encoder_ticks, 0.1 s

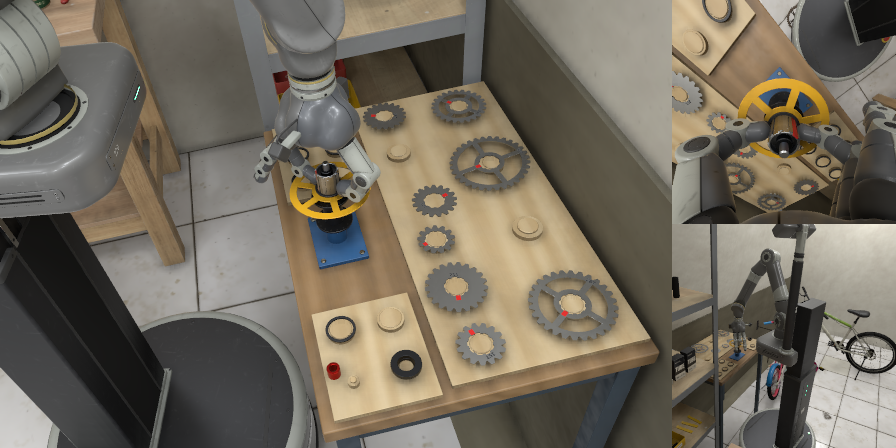R joints 23 26 28 135 -38 28 -122, 428 20 919, 0 0 -100, -82 57 0, 31, tips 0 -29 158, 30 108 170, 0 25 160, -30 109 169. Torso joints 822. Base. Camera 507 -669 1567, -8 68 -73, 99 0 -11
2312,2346,2371,3588,1620,2370,662,31,0,-29,158,30,108,170,0,25,160,-30,109,169,822,0,0,2048

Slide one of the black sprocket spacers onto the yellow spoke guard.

2312,2346,2371,3588,1620,2371,662,32,0,-31,158,30,108,170,0,27,160,-30,110,169,822,0,0,2048
